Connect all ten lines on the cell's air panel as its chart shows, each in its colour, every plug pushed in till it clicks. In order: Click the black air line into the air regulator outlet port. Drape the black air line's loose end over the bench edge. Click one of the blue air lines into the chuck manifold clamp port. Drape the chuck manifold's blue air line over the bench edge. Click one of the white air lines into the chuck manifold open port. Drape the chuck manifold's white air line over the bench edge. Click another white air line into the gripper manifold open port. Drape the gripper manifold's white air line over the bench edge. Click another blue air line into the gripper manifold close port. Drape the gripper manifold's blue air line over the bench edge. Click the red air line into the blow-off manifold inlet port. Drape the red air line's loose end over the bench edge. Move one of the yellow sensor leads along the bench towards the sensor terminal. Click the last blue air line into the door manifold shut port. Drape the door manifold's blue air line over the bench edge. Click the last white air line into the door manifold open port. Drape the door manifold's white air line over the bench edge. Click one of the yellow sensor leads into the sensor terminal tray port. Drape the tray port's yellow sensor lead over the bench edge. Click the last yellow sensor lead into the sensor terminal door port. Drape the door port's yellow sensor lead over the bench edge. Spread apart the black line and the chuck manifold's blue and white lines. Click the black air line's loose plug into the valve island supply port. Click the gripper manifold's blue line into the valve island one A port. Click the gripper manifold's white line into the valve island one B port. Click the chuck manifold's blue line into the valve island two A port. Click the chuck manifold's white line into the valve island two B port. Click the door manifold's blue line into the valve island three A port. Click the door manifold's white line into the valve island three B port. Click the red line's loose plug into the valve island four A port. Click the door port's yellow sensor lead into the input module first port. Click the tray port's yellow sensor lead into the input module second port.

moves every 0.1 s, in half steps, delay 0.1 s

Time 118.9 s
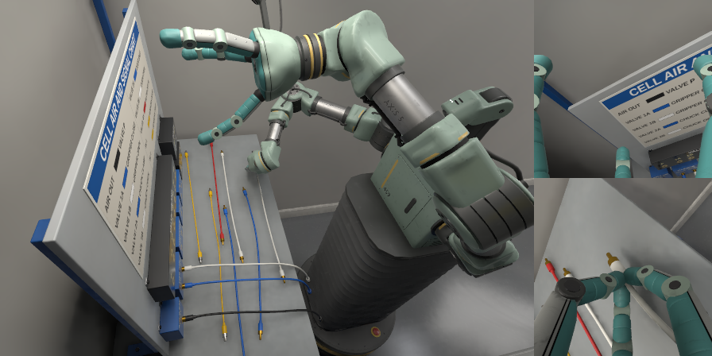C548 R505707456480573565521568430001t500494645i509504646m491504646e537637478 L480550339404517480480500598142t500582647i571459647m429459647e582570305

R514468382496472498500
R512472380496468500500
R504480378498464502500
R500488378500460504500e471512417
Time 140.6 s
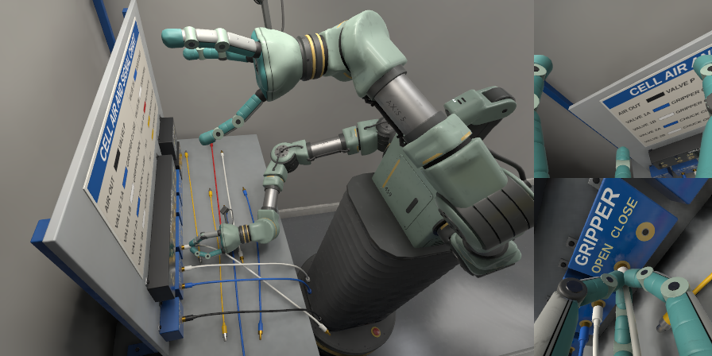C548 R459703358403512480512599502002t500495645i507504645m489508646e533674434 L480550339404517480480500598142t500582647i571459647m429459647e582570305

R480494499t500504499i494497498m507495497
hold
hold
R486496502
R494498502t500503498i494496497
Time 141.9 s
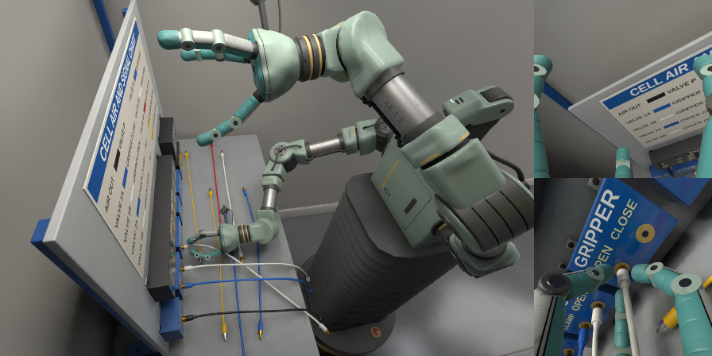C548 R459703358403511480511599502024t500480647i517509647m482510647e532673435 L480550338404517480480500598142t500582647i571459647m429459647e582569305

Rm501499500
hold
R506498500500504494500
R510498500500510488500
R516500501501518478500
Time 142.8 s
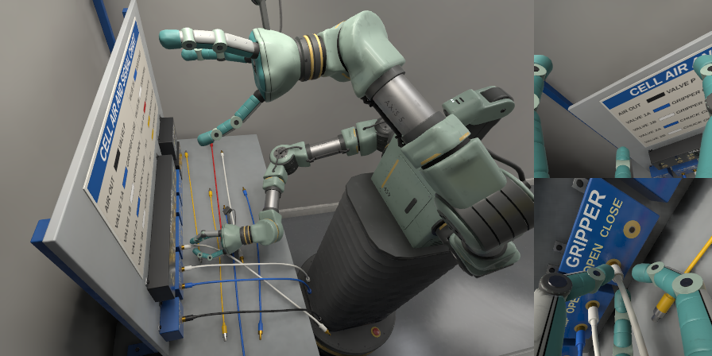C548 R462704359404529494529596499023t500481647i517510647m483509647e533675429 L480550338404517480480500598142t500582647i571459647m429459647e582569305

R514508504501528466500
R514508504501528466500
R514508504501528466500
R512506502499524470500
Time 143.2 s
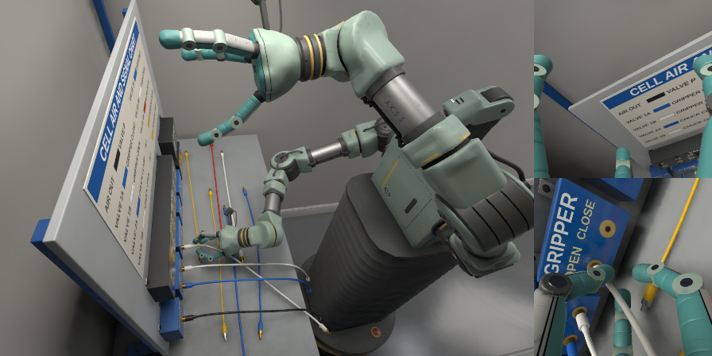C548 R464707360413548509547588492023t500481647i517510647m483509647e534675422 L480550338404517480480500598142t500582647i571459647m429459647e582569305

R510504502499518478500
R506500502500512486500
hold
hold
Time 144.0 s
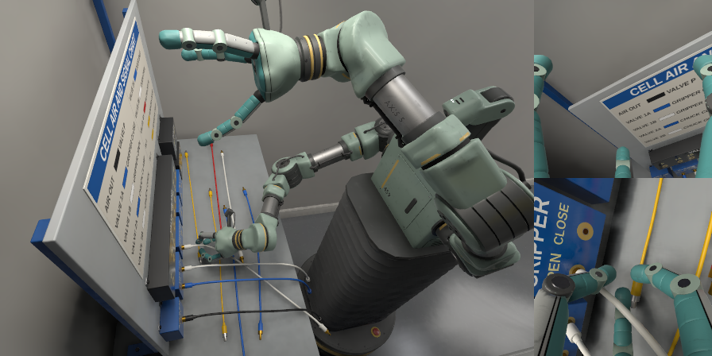C548 R466708361422559519558581487015t500485647i514508647m487508647e535675416 L480550338404517480480500598142t500582647i571459647m429459647e582569305

Rt500505500i496497500m505497500
Rt500505500i495497500m505497500
R504498502t500505500i495498500m505497500
Rt500505500i495498500m505497500
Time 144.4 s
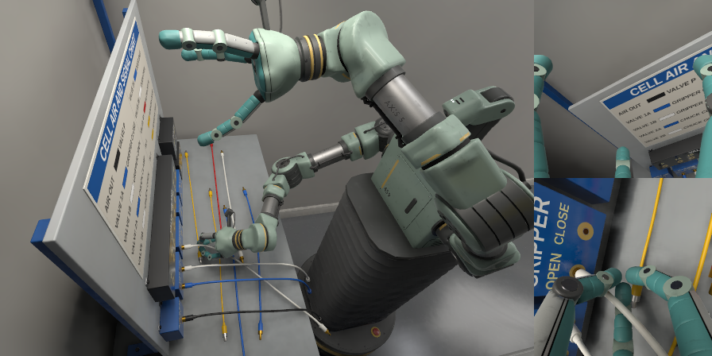C548 R465708361422559519558581487003t500491647i509505647m492505647e535675416 L480550338404517480480500598142t500582647i571459647m429459647e582569305

Rt500504500i495497500
R508494510500498500500t500505498i494496497m507496496
R511490520500496500500t500506497i493496496m507495496
R521484541500494498500i494497496m507496496
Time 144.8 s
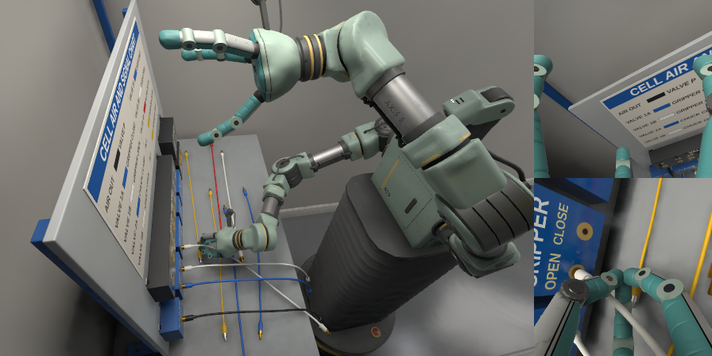C548 R466708362421559518558581487000t500493648i507504648m494504648e535675419 L480550338404517480480500598142t500582647i571459647m429459647e582569305

R530480559500492494500i494496496m507495496
R539474579500488492500t500512493i486492491m515491490e492502600
R547468594500486490500t500525483i470482474m531482473
R550466604500486490500t500536470i459476454m542476452
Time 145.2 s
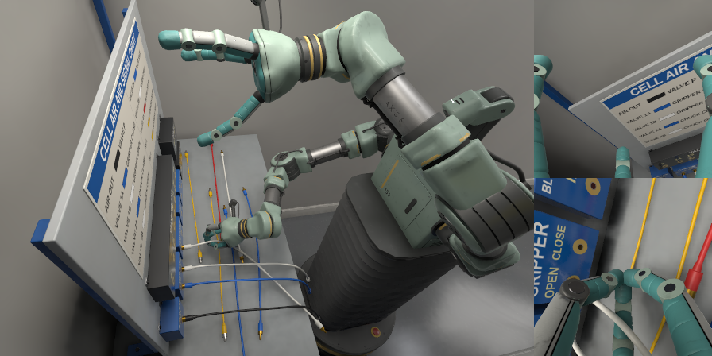C548 R471705372422562514561579491000t500494647i506504647m494504647e534676434 L479550338404518480480500598142t500582647i571459647m429459647e582570305

R552464608500486490500t500537469i459476451m542475449
R554464608500484490500t500536469
R554464606500484490500
R554462600500486490500
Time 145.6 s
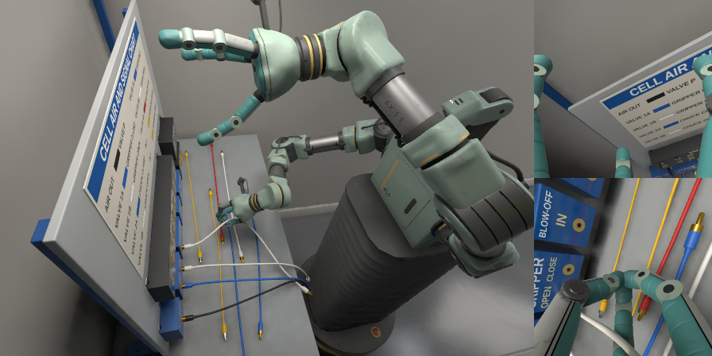C548 R479700390425566507566575496000t500496646i505504646m495504647e536675456 L480550338404517480480500598142t500582647i571459647m429459647e582570305

R559460592498488488500
R568454570499492486500
R579450543497498484500
R588446503495504482500
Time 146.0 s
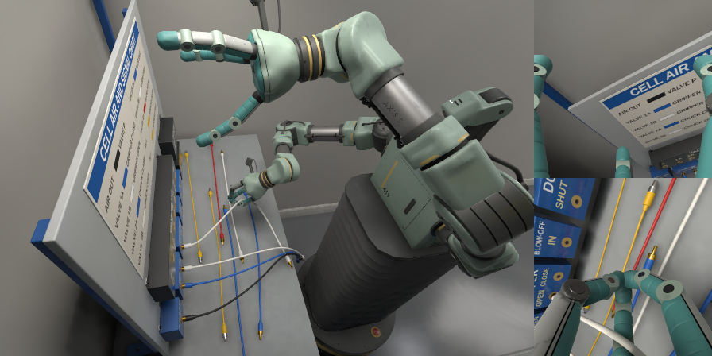C548 R489694404430571502571570500000t500496646i505504646m495504647e539668471 L479550338404518480480500598142t500582647i571459647m429459647e582570305

R595442473495510478500
R598440449495516476500
R600438439497518474500
R602440440497520474500
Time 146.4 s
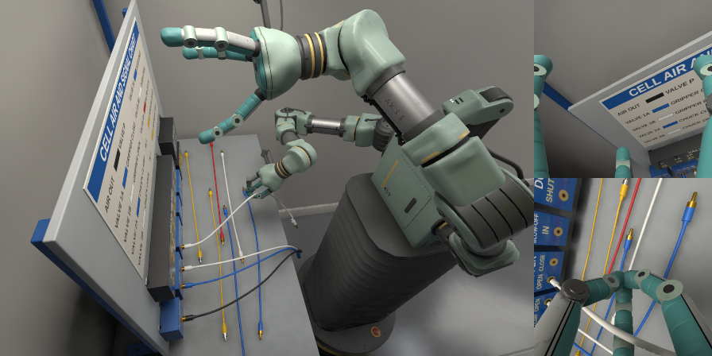C548 R506685400439579504579561493000t500496646i505504646m495504647e531648464 L480550339404517480480500598142t500582647i571459647m429459647e582570305

R604446444495520474500
R600464449495520474500
R592488453495516472500
R579522461495512472500
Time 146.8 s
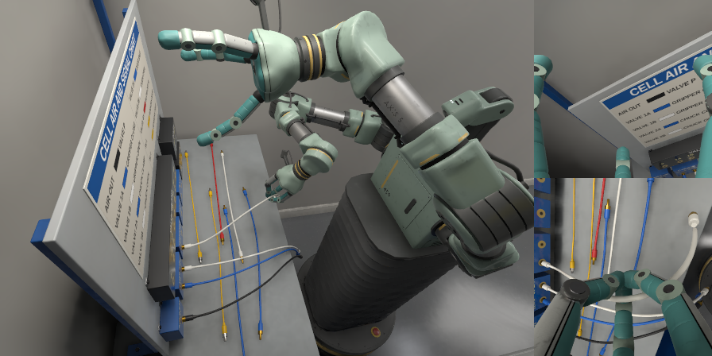C548 R523677391452587508586549482000t500496646i505504646m495504647e528626450 L480550338404517480480500598142t500582647i571459647m429459647e582570305

R569552466493508470500e489546464
R561578474493506472500e489582478
R555592478491506472500e495608484
R553600480491504472500
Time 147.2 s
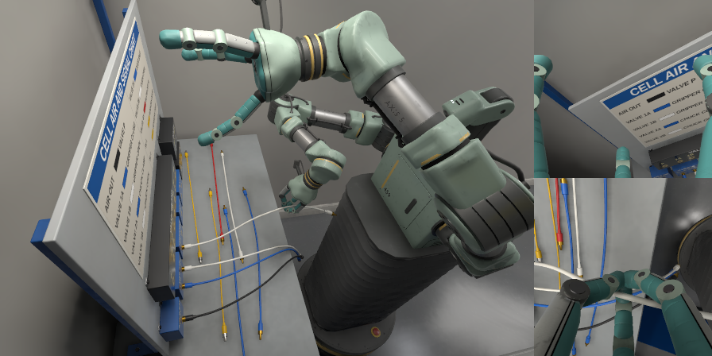C548 R535687385468595507591532476000t500496646i505504646m495504647e526636444 L480550338404517480480500598142t500582647i571459647m429459647e582570305

R553600480491504472500
R549590480493502476500
R543576483495504480500
R532554487494502486500e514572502
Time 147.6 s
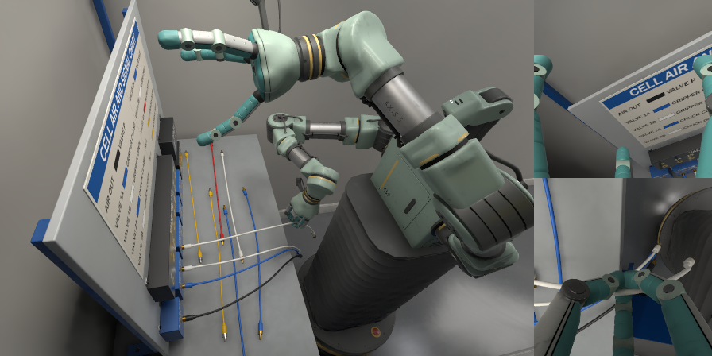C548 R543704381484599503595516472000t500496646i505504646m495504647e527654443 L479550338404518480480500598142t500582647i571459647m429459647e582570305

R522536493496502490500e514558504
R512518496e510536504
hold
hold
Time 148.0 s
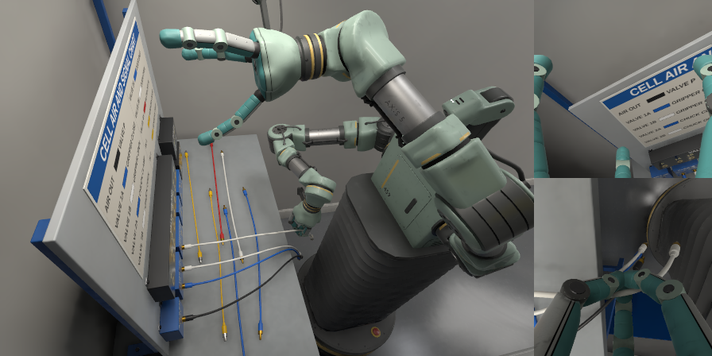C548 R547711380490599501595510471000t500496646i505504646m495504647e529661444 L480550338404517480480500598142t500582647i571459647m429459647e582569305

hold
hold
hold
R502500498498500500500t500534471i461476454m541475452
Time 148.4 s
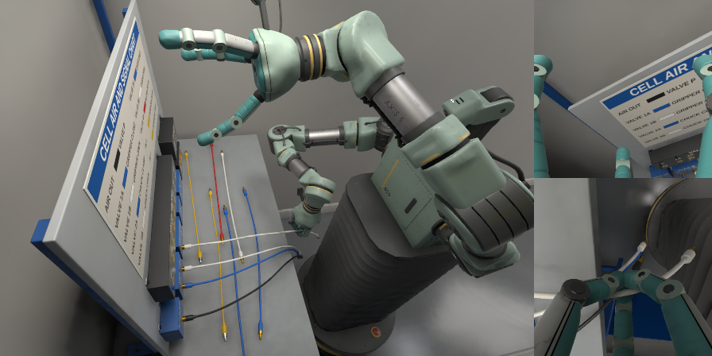C548 R547711380490599501595510471000t500496646i505504646m495504647e529661444 L480550338404517480480500598142t500582647i571459647m429459647e582569305

R502504498496500500500t500520484i473483473m528483472
R504514496492500498500t500491497i502500494m499500493
R504520496490500498500t500472500i523512500m477512499
R504526494488500498500t500474502i524514502m474515501
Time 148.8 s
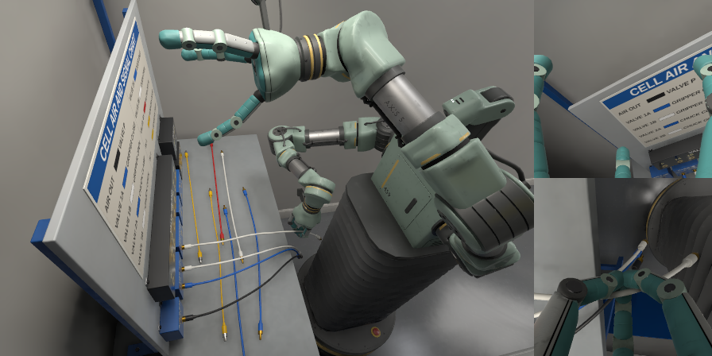C548 R547713379491600498595508471000t500491644i507503643m493503644e530665446 L480550338404517480480500598142t500582647i571459647m429459647e582569305

R502526496486500498500t500481502m473516502
R502528494484500497500m482511500
R504528494486500498500m489508499
R504528494486500498500i501501500m495504500
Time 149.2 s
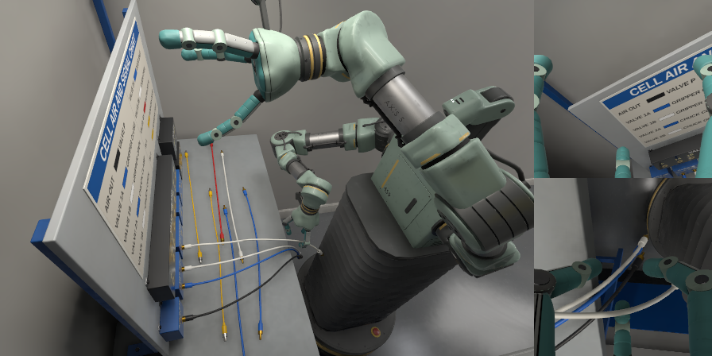C548 R547718378493599490595504470056t500466646i529516647m464520646e535674450 L480550338404517480480500598142t500582647i571459647m429459647e582570305

R504528494486500498500m500501500
R502528494486500500500m506497501e539562525
R502526494486500500500m509495501
R502514496488500500500
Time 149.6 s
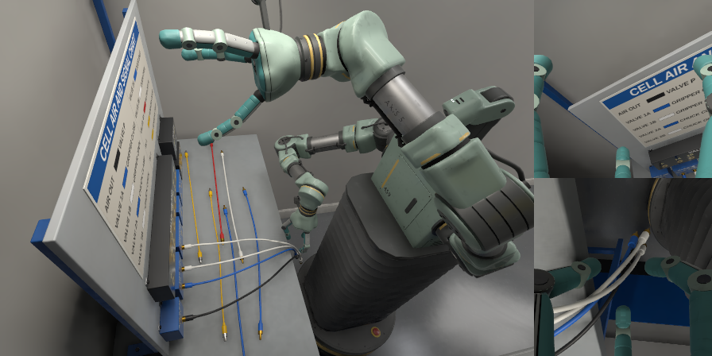C548 R548723377494598482595500470056t500467646i529517647m464521646e541684454 L480550338404517480480500598142t500582647i571459647m429459647e582570305

R500494496488500498500t500498501m505497500
R500458496
R498422496t500497501m501499500
R500392498
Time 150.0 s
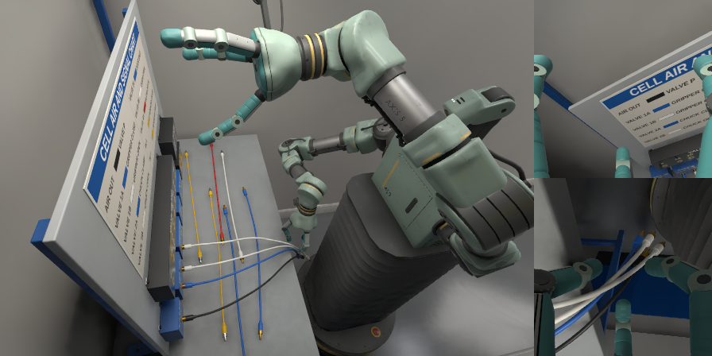C548 R548721376495597476595497470052t500466647i529517647m470518646e540682456 L480550338404517480480500598142t500582647i571459647m429459647e582570305

R504380500e446394486
R504376500
R504382500
R504404498
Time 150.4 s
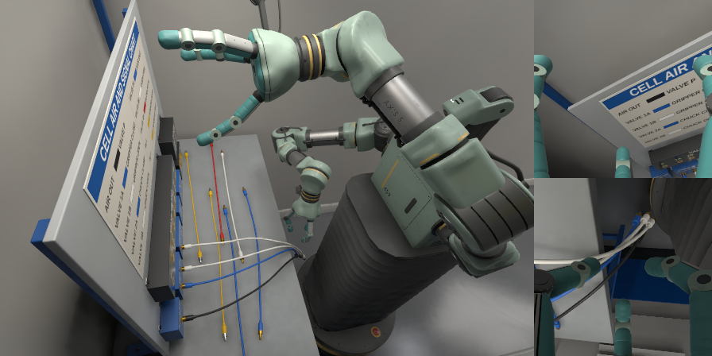C548 R548701376495597476595497470052t500466647i529517647m471517646e531662454 L480550338404517480480500598142t500582647i571459647m429459647e582570305

R504432498
R502462498t500501500
hold
R502494500
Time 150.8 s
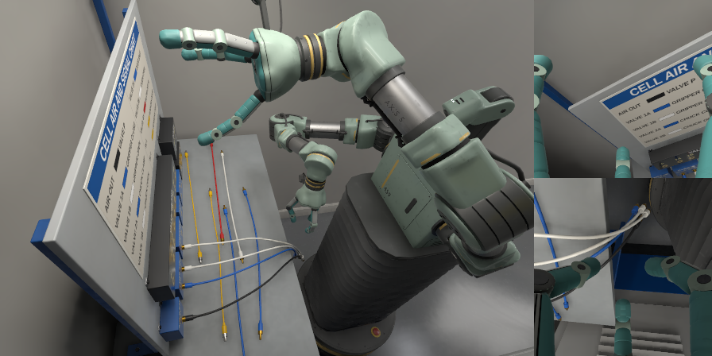C548 R548690376495597476595497470052t500466647i529517647m471517646e529653453 L480550338404517480480500598142t500582647i571459647m429459647e582570305

hold
hold
hold
hold
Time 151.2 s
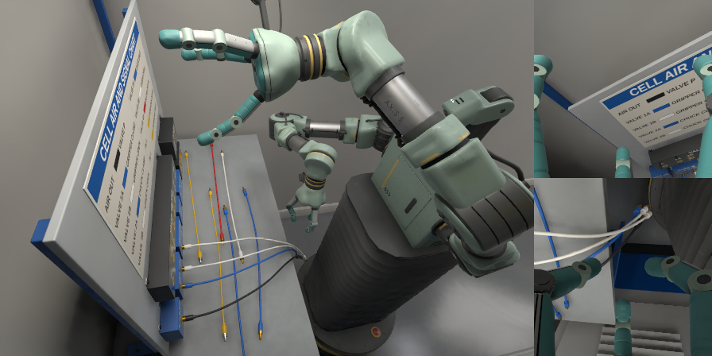C548 R548690376496597476595497470052t500466647i529517647m471517646e529653453 L480550338404517480480500598142t500582647i571459647m429459647e582570305

R502500498
hold
hold
hold
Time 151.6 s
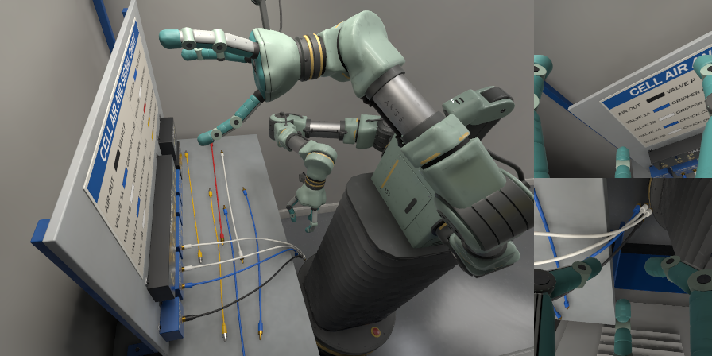C548 R548690376496597476595497470052t500466647i529517647m471517646e529653453 L480550338404517480480500598142t500582647i571459647m429459647e582570305

hold
hold
hold
hold
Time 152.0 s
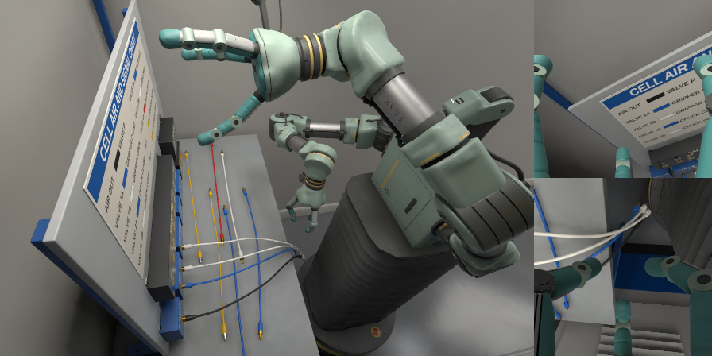C548 R548690376496597476595497470052t500466647i529517647m471517646e529653453 L480550338404517480480500598142t500582647i571459647m429459647e582570305

hold
hold
hold
hold
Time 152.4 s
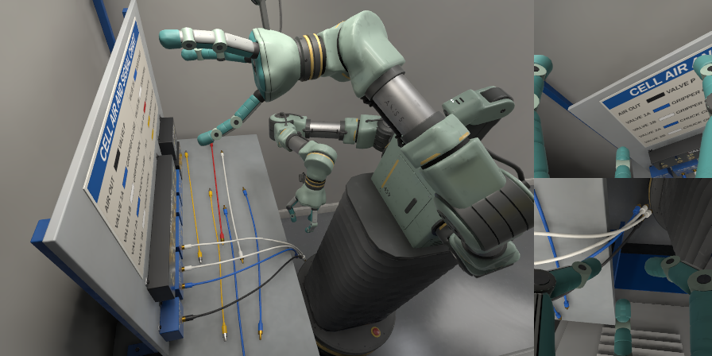C548 R548690376496597476595497470052t500466647i529517647m471517646e529653453 L480550338404517480480500598142t500582647i571459647m429459647e582570305

hold
hold
hold
hold
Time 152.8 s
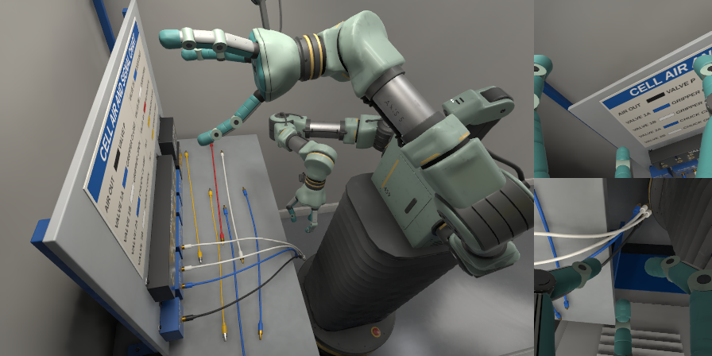C548 R548690376496597476595497470052t500466647i529517647m471517646e529653453 L480550338404517480480500598142t500582647i571459647m429459647e582570305

R494498500502502502500t500505500i496498500m503498500
R482498499504506504500t500512500i490494500m510494500
R462500499508514506500t500512500i490494500m510494500e498498492
R444502500512520508500t500513500i489494500m510494500e496490490
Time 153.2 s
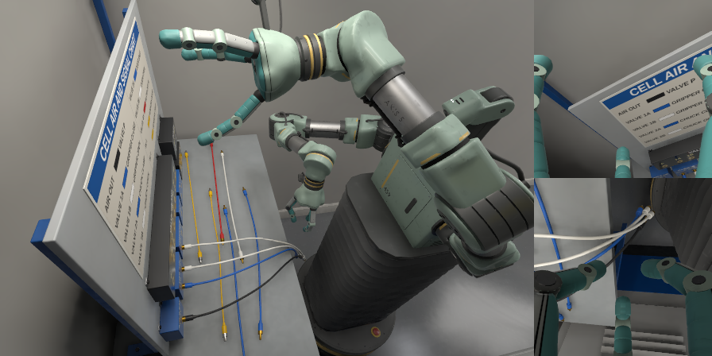C548 R545690376493597478594499467034t500477647i522513647m478513647e529652452 L480550338404517480480500598142t500582647i571459647m429459647e582570305

R424506501518528511500t500506500i495497500m509495500e492482486
R408508503519532515500t500504500i495497500m504498500
R400508502523536517500i499499499m501500499
R398506502523536517500t500508497i491495496m507496496
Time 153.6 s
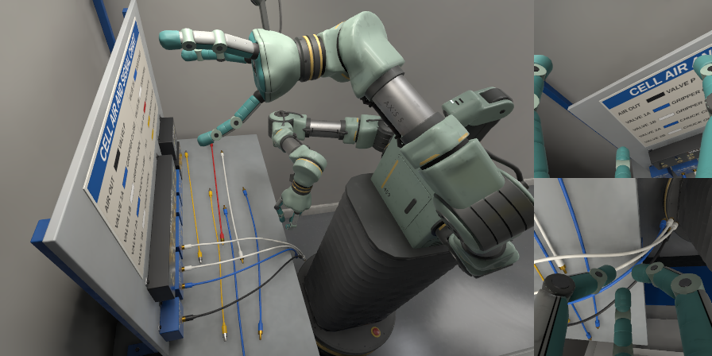C548 R529692377483598491587510451019t500484647i516509647m485509646e527648449 L479550338404518480480500598142t500582647i571459647m429459647e582570306

R402506503523536515500t500501500i498499500m502499500
R406506505523536515500t500505497i493496497m507496497e494478456
R410504507526536513500t500497501i502501502m499501502e494480450
R410504509526538513500
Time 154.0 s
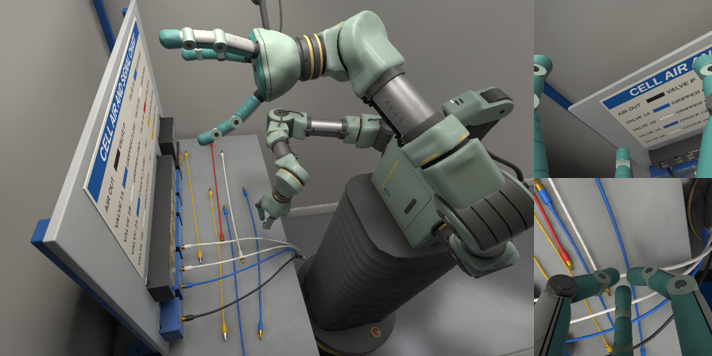C548 R512693378476596510573525436008t500488645i510506645m490506644e526642442 L480550338404517480480500598142t500582647i571459647m429459647e582569305

R412506509528538513500
R414506509526536513500
R420504507526536513500m499500500
R430508510526536511500
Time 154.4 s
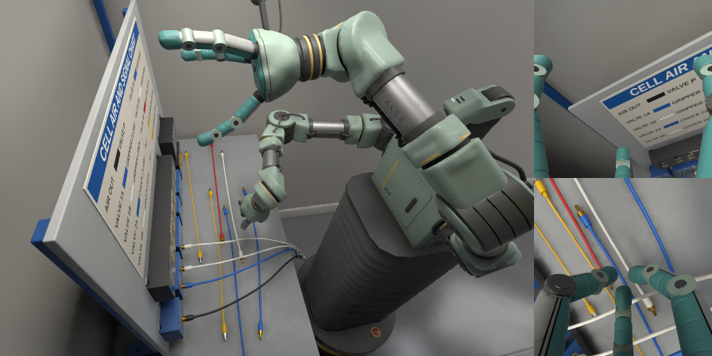C548 R496695380474592531555540427014t500485646i513507647m487508646e525638431 L479550338404518480480500598142t500582647i571459647m429459647e582569305

R442514510526536511500
R452518510528534511500
R464522511528534513500
R472524513526534513500
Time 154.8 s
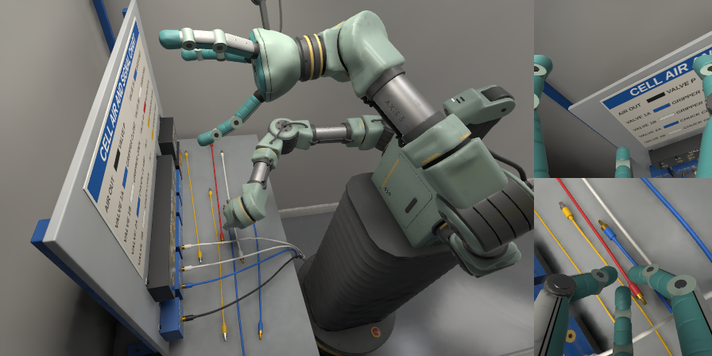C548 R487698383478583551536555425014t500485646i513507647m487508646e527638417 L480550338404517480480500598142t500582647i571459647m429459647e582569305

R477530515524532513500
R481534521520528511500
R485534523516520509500
R491532526512516506500
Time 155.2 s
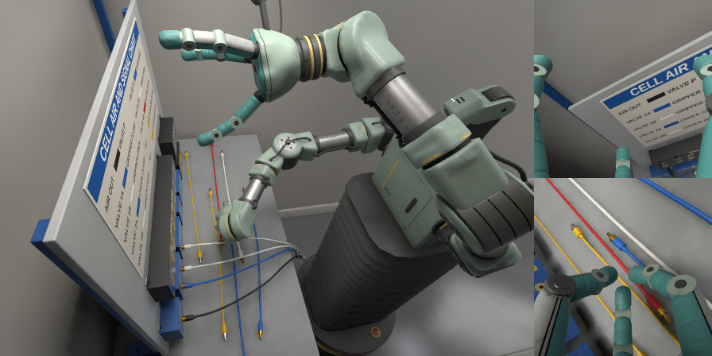C548 R483704386483575564519567428014t500485646i513507647m487508646e529643407 L480550338404518480480500598142t500582647i571459647m429459647e582569305

R495524522508510504500
R499518516
hold
R504502504
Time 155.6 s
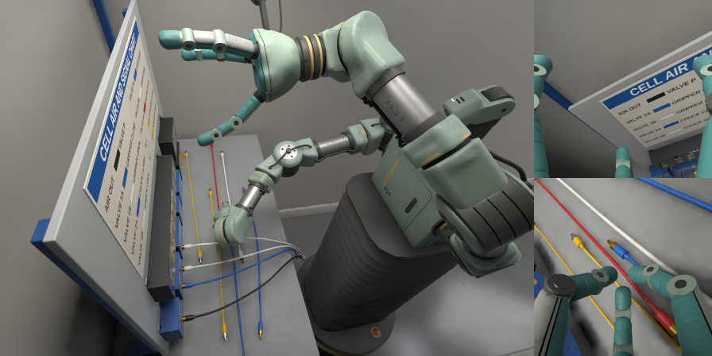C548 R481708389485572568515569430014t500485646i513507647m487508646e530647405 L480550338404517480480500598142t500582647i571459647m429459647e582569305

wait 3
R504496502
R506494504
hold
hold
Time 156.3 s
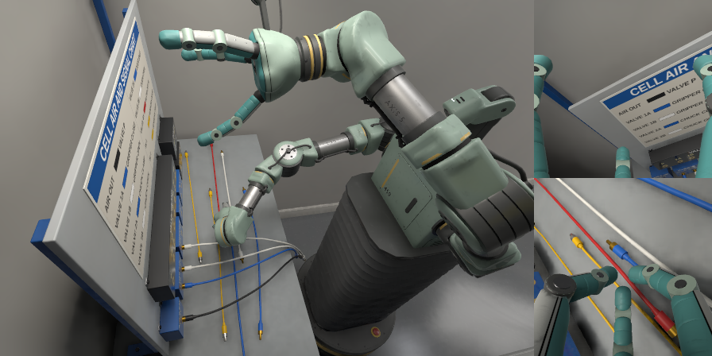C548 R482708389485572568515569430014t500485646i513507647m487508646e530647406 L480550338404517480480500598142t500582647i571459647m429459647e582569305

hold
R502504510
R501510518502498500500
R499524532502494500500
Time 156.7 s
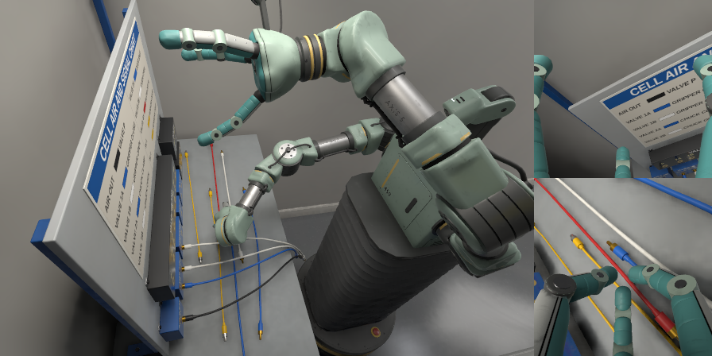C548 R482708390485572568515569430014t500485646i513507647m487508646e530647407 L480550338404517480480500598142t500582647i571459647m429459647e582569305

R499532540500490500500
R499538540500490500500
R499536532
R499530520500496500500
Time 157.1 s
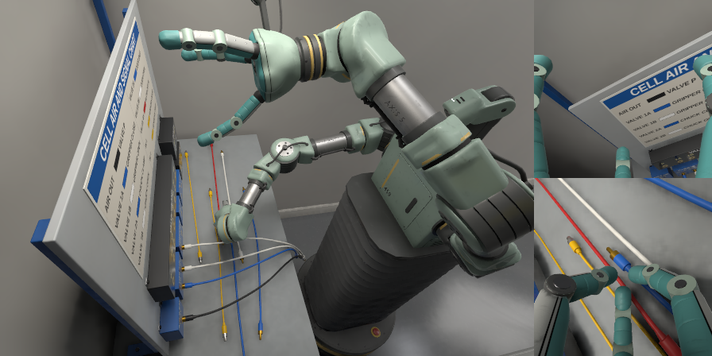C548 R481714396482572567519570431014t500485646i513507647m487508646e528651414 L480550338404517480480500598142t500582647i571459647m429459647e582569305

R502520508
R502508504
Ri500502500
R504504504m499502501
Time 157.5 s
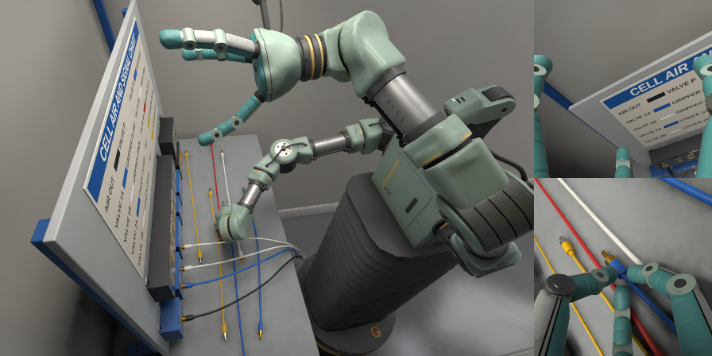C548 R480717397481572567519570431013t500485646i513505646m487506646e529653414 L480550338404517480480500598142t500582647i571459647m429459647e582569305

Ri500504500
Ri500504501m499503501
Rt500504500i497502501m503501501
R504506504i496501501m504500501
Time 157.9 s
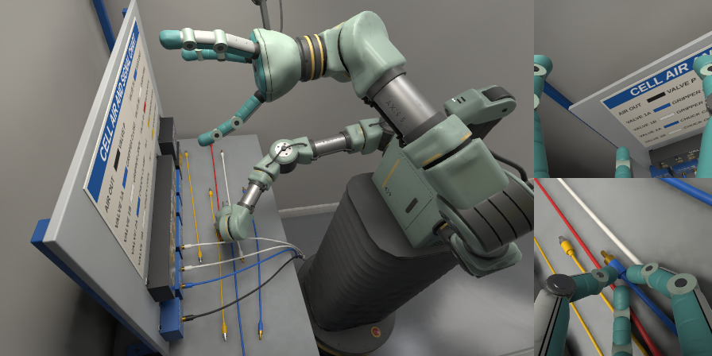C548 R480717397481572567520570431013t500485646i513505646m487506646e529653414 L480550338404517480480500598142t500582647i571459647m429459647e582569305

Rt500505500i496500500m504499500
R504510504t500505500i495500500m505499500
R504510504t500499500i495500500m505499500
R504512504i499503500m505499500
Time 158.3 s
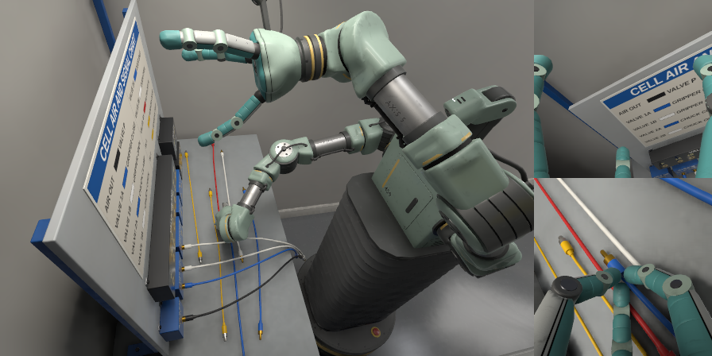C548 R480717397481572567519570431005t500489647i511503646m491503647e529653414 L480550338404517480480500598142t500582647i571459647m429459647e582569305

R504514506t500502499i498502500m502501500
Rt500509497i491499496m508498496
hold
hold
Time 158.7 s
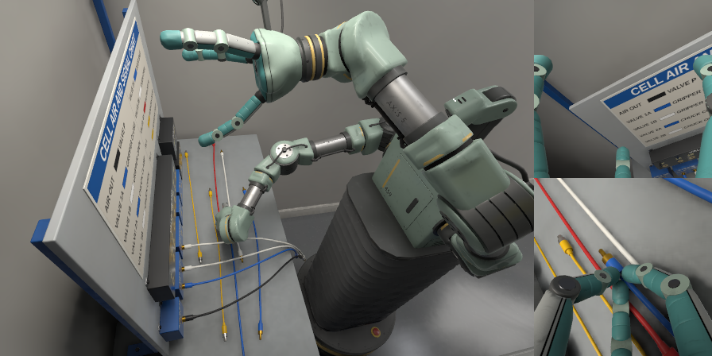C548 R480718397480571567519570431005t500488647i511501646m492501647e529654413 L480550338404517480480500598142t500582647i571459647m429459647e582569305

hold
hold
R504508506
R504502506
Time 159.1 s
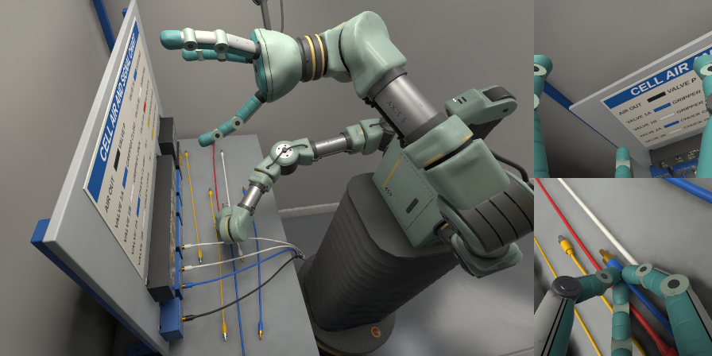C548 R480718397480571568519570432004t500488647i511501646m492502647e529654413 L480550338404517480480500598142t500582647i571459647m429459647e582569305

R504488506
R504474506
R504456504500496500500
R504444498500490500500m508497496
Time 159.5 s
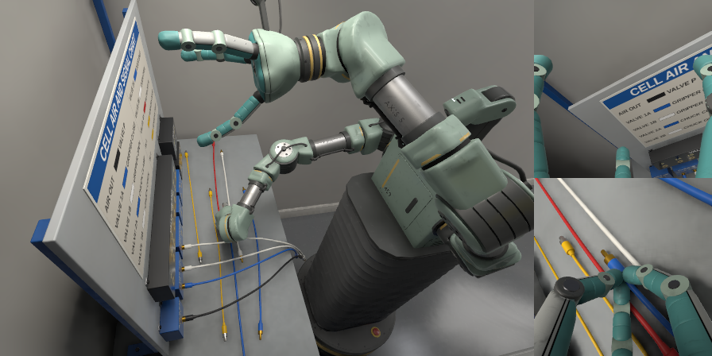C548 R480716398481572567520570431002t500492646i510503646m492503647e528651415 L479550338404518480480500598142t500582647i571459647m429459647e582569305

R504440490500482500500e493472520
R504444486500474502500
R503452482502466502500
R499454480502460502500
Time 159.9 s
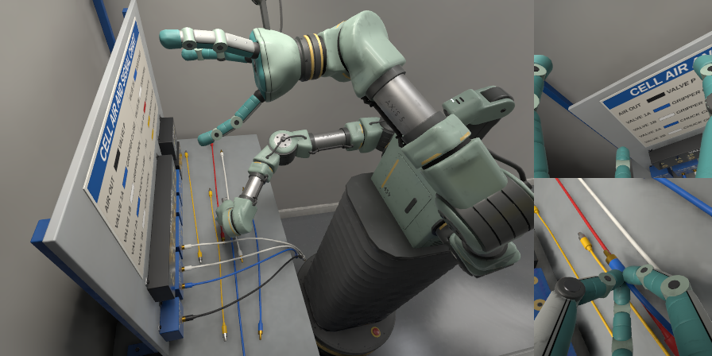C548 R480707396473571565527570434002t500493646i510503646m492503647e527645420 L480550338404517480480500598142t500582647i571459647m429459647e582570305

R499458476502456502500
R499460476502456502500
R501464476502454502500
R501470478502456502500
